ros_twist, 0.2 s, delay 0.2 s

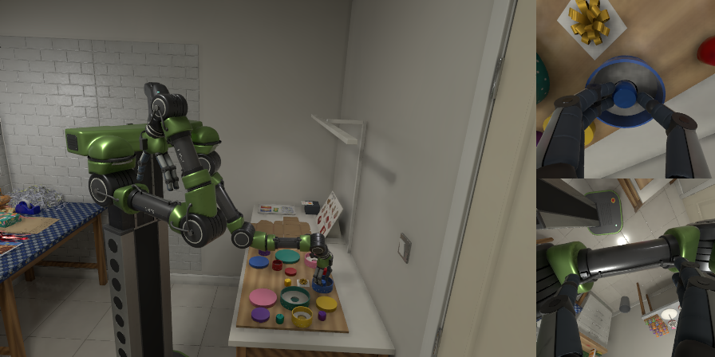R 271 -205 1459, 0 0 -100, 100 0 0, 126, tips 0 -75 146, 12 74 147, -12 74 147. L 583 508 846, 2 -1 -100, 26 97 -1, 29, tips 0 24 146, 12 -22 147, -12 -23 147. Base. Camera 1042 -834 1742, -49 83 -27, 85 52 4

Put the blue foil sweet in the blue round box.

right_twist: {linear: {x: 0.000, y: 0.000, z: 0.000}, angular: {x: 0.00, y: 0.00, z: 0.00}}
right_gripper: {position: 0.126}
right_thumb: {thumb_x: 0.000, thumb_y: 0.000, thumb_z: 0.000}
right_index: {index_x: 0.000, index_y: 0.000, index_z: 0.000}
right_middle: {middle_x: 0.000, middle_y: 0.000, middle_z: 0.000}
left_twist: {linear: {x: 0.000, y: 0.000, z: 0.000}, angular: {x: 0.00, y: 0.00, z: 0.00}}
left_gripper: {position: 0.040}
left_thumb: {thumb_x: 0.000, thumb_y: 0.026, thumb_z: 0.000}
left_index: {index_x: 0.000, index_y: -0.024, index_z: 0.000}
left_middle: {middle_x: 0.000, middle_y: -0.022, middle_z: 0.000}
cmd_vel: {linear: {x: 0.000, y: 0.000}, angular: {z: 0.00}}
